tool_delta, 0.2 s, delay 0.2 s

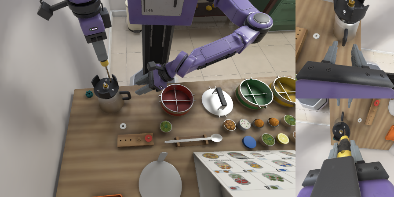R -136 336 353, 0 100 0, 37 0 -93, 33. L -31 558 375, -77 63 -5, -6 0 100, 40. Base. Camera 674, 1 87 50, 100 -1 0

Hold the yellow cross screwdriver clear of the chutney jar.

R512488498500500605467 L569502406498511500500
